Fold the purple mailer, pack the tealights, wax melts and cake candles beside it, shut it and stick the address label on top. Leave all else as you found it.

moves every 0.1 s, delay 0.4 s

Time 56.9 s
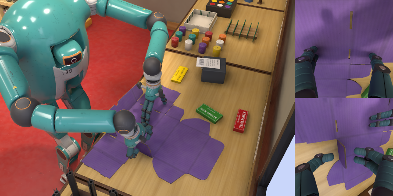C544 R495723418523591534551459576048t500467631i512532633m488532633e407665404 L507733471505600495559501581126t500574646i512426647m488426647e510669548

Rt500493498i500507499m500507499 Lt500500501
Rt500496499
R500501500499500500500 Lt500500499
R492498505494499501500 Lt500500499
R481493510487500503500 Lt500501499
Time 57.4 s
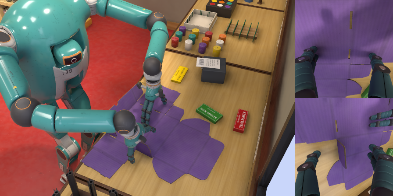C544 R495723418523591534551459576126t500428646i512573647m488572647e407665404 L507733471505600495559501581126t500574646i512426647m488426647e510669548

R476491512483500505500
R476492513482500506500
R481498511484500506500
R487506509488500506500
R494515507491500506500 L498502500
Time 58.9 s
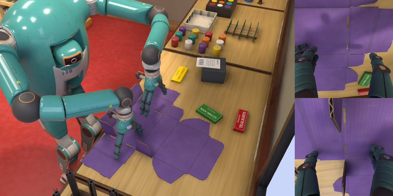C544 R482731426505600495554501584126t500425646i512574646m488574646e409660405 L506715471507600497559498581126t500575646i512426647m488426647e511659547

hold
hold
hold
Ri500498501m500500501 L502500500
L503500499
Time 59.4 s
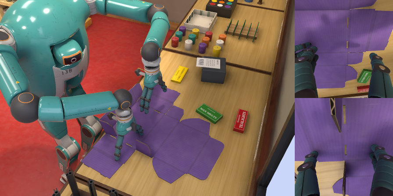C544 R482732426507600497554499584126t500424645i512575646m488574646e409660405 L506715471507600498559498581126t500575646i512426647m488426647e511659547

hold
hold
Ri500498502
L501501500
Rt500501500
Rm500500499
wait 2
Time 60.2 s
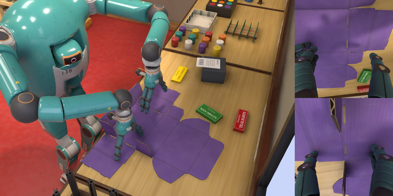C544 R482732426507600497554498584126t500424645i512575647m488574647e408660405 L507715471507600498559498581126t500575646i512426647m488426647e511659547

Rt500502501i500497500
hold
hold
hold
R499510501
Rm500500501 L498497507498500501500t500493500i500507500m500507500
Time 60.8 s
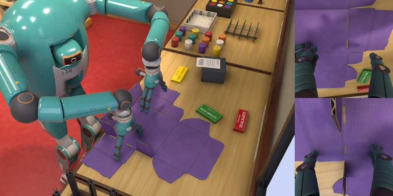C544 R482732426507600498554498584126t500424645i512575647m488574646e408660405 L507715471507600498559498581126t500575646i512426647m488426647e511659547

L492490524492499505500t500488500i500512500m500512500
Rt500503502i500496502 L486485538487498508500t500489500i500511500m500512500
L481486542486498508500t500491499i500511499m500511499
L476488538487498508500t500493500i500511500m500511500
Rt500503501i500496502 L470492532488499509500t500494500i500511500m500511500
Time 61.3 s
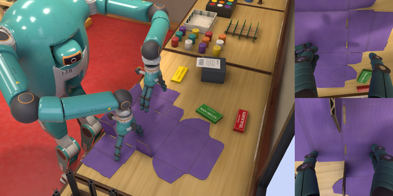C544 R482732426507600497554499584126t500424645i512575646m488575647e409660405 L505713475504600492559504581119t500569646i512433647m488433647e513659554

L465497526490500508500t500494500i500505500m500505500
L463503520491501507500t500493500i500505500m500505500
L466510513493501507500t500493500m500504500
Ri500495503m500499500 L474518506495501505500t500500501i500504500m500505500e495509513
Rm500499499 L484525501497500503500t500502500i500501500m500501500
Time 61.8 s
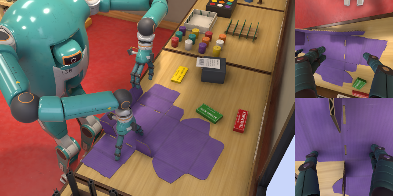C544 R482732426507600497554499584126t500425646i512575646m488574647e409660405 L490707495490594469554532578091t500557646i512449647m488448647e512659586

Rt500503501 L491531496t500498499i500501500m500501500
Ri500495502 L500528494t500497499i500503500m500502500
L512511495t500488500i500509500m500509500
L520497494t500499500i500501500m500501500
Ri500494502m500501501 L523491491t500499500i500498500m500498500
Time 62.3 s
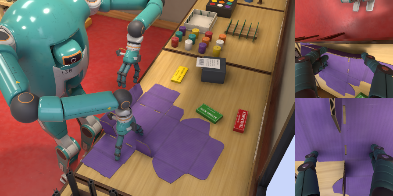C544 R482732426507600497554498584126t500425646i512575647m488574646e408660405 L477717498483590461551542575084t500553646i512452647m488452647e510666592

L520491487t500503500i500495500
L516492482
Ri500494502m500499500 L512493479t500501500
L508493476
L503494475t500499499
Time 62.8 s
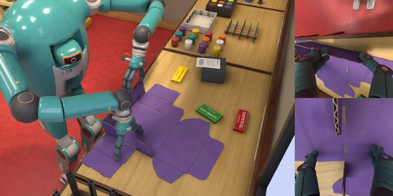C544 R482732426507600497554498584126t500425645i512575647m488575647e409660405 L485717493483590461551542575078t500549646i512453647m488453647e510666590

L498496475
L493498476t500497500
Rt500504501 L488500478t500496500
L484502481t500495500
L482504484
